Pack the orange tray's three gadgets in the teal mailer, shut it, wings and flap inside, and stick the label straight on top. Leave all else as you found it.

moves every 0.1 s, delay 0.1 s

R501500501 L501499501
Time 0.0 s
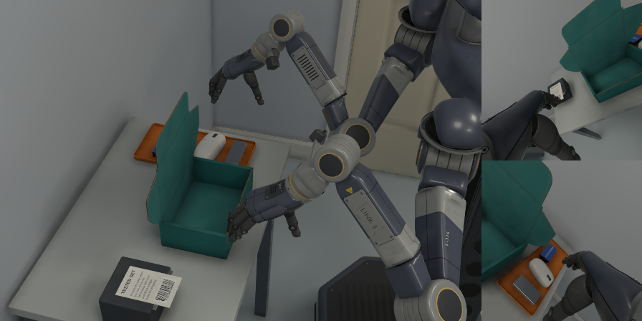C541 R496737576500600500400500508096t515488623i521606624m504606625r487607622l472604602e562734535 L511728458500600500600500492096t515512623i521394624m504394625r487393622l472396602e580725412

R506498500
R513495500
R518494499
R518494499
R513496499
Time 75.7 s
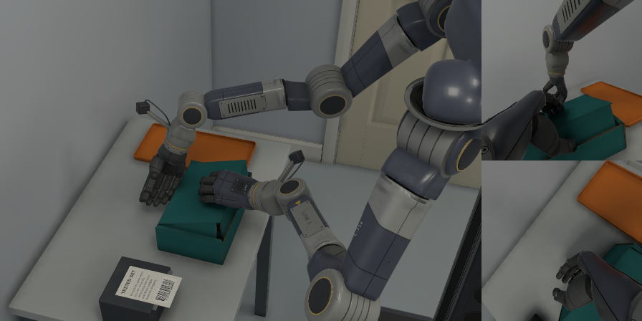C541 R444758509461555426487576564017t515531624i521562625m504563625r487563622l472566610e546703537 L490753508481586548591534475057t514488624i521416626m505415625r488413621l472413609e536704400

L501503500494500483500t499498500m499501500r500503501
L501506500495500483500t500499500e467475508
Rl499500499 L502509500496500485500t500501500e473478509
R501498500 L502511501496500488500t501501500r499504500
R500493501 L502507501t501503500
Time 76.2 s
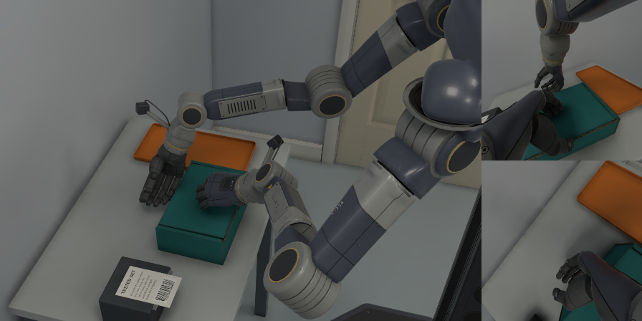C541 R444759509461556427488576564017t515531624i521562625m504563625r487563622l472565609e546703537 L491756508506591541596506473056t513487624i521416626m504416625r488415622l472413609e522693403

R498487503 L503502499r499503500
R496481504l500500501 L506494496502500504500t501503500
R496478505l501500500 L507485492503500510500r498504500
R497479504l501500500 L508477491504500513500r499500500
R499484503 L508478492504500512500r500498500e519507485
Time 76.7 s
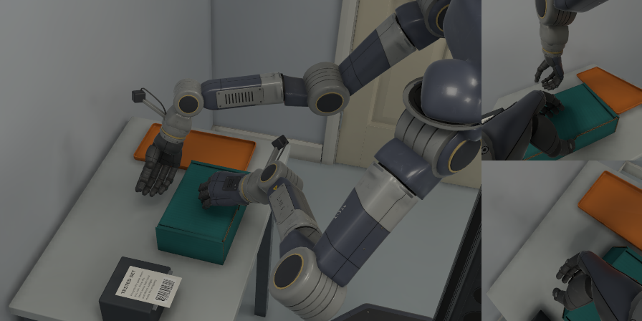C541 R442750511460555427488576564017t515531624i521562625m504563625r487563622l472565609e545701538 L493751505496590543595517473059t515491624i521416626m504416625r487417621l472413609e528696398

R500491501 L505486496503500507500
hold
hold
hold
Li500499500
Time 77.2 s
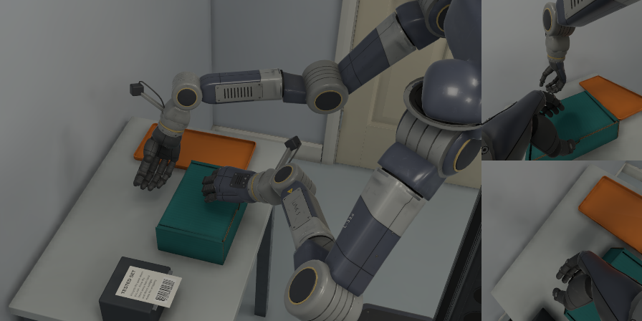C541 R442748511461555427488576564017t515531624i521562625m504563625r487563622l472565609e544700538 L493747504490589545594524474060t515491624i521416626m504416625r487416622l472413609e531697396

Lt500502500i499496500m500505498r500501500
Lt500509501i497489501m501519490r501516495l501505501
Lt500516500i496487500m502537469r502537478l504529495
R501499501 Lt500518498i495484497m502533460r502539459l507548473
Li497489497m502518463r501525457l505539454
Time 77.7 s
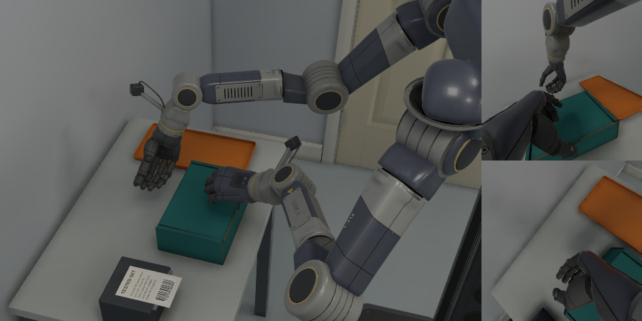C541 R442748511461555427488576564017t515531624i521562625m504563625r487563622l472565609e544701538 L493747504490589545594524474064t515506625i517401625m505452596r489452598l477446603e531697396

Lr500507471l501516460
Lr501501486l500500480
Lm500500497l500498494
Lr501501497l500499497
Ri500499500m500498500r500498500l500499500 L501500499t501496501i500504501r500500498l501500497
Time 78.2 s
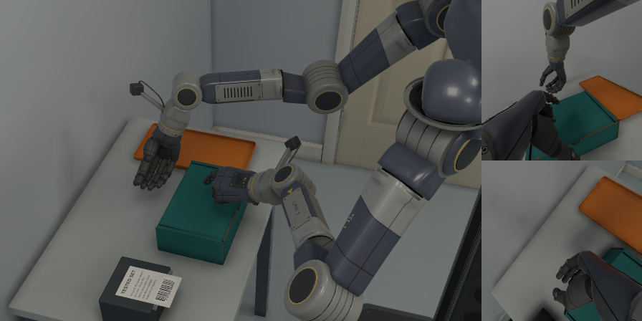C541 R442747511461555427488576564017t515531624i521562625m504563625r487563622l472565609e544700538 L493747504490589545594524474071t515512623i515394623m506456575r490460568l478461562e531697396

R506497505t500504500i500496500m500495500r500495500l500495500 L499499492500499503500t500485501i499517502
R512493512i500495500m500495500r500495500 L497498482499498508500t500484501i499518502
R517490517t500504500i500495500m500494500r500495500l500495500e513512512 L496498471499496512500t500487500i500514500e524502480
R520488520501500500500t500503500i500495500m500494500r500495500l500495500 L494498462498495515500t500487500i500511500
R522489520503501498500t500503500i500495500m500494500r500495500l500495500 L493498458498495516500t500486500i500512500
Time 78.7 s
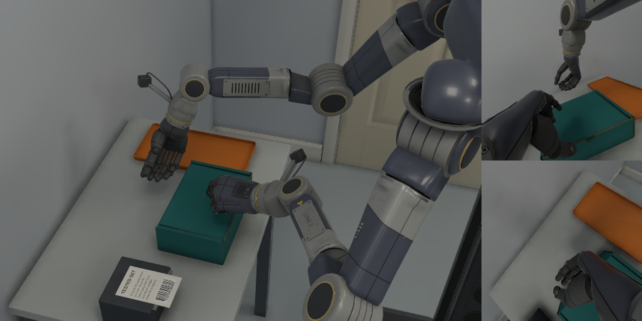C541 R448744518460556427488576564006t515535624i521556625m504555626r487556622l472559609e550706543 L491747491474587542590538478042t515493624i515416625m506456574r490460566l479461560e542698388

R523490519506503495500t500503500i500495500m500495500r500495500l500495500 L493498458498495516500t500486500i500512500
R523491517509504493500t500504501i500495500r500496500l500496500 L493500459498495517500t500494500i501505500m500500499r500500499l500500499e534497482
R522492515511504491500i500497500 L493502459498495517500t500503500i500501500m500501500r500501500e528495485
R521493513512504490500t500505500 L494504462498495516500t500499500i500502500m500500501r500501500e527498490
R520493511512505490500t500505498i499497499m500499499 L496505469499496514500t500496499i500506499m500500501r500499500e541509499
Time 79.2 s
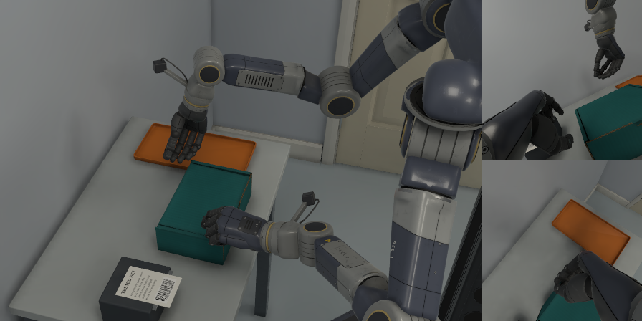C541 R458740527463570439500566575000t515539625i521551626m504550626r487551622l472553609e553708545 L486747471447577536578561484027t515483624i515425625m506457574r490460566l479461559e557696379

R515495508509504493500t501510496i499495498m500498498 L498503483499498508500t501482497i502517496m500500497r500499498l500499498e540514505
R508498504505502497500t501506498i500497499m500499499 Lt500498500i500502500m500500499r500499500l500500501
Rt501504499i500498499 Lt501491499i501508499m500500498r500500499l500500499
Rt501505499 Lt500507502i499492502m500500502r500500501l500500501
Rt501504498 Lt500505501i499494501
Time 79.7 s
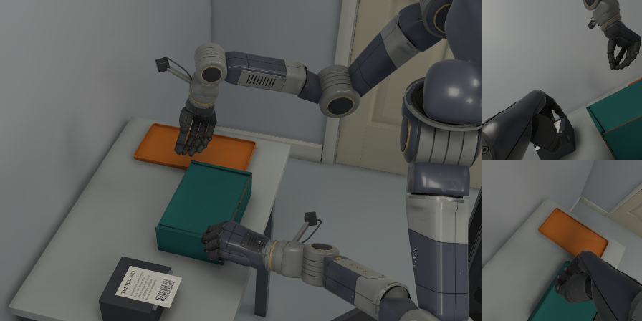C541 R463739530467579449509556582000t514540625i521549625m504549625r487551622l472553609e552708545 L485748464439572533572568485011t516472623i516435624m506457573r490460565l478461559e570700380

Rt501504499i500501500
hold
Rt501505498i500500499 L502498500
R501499501t501504498i500501500
hold
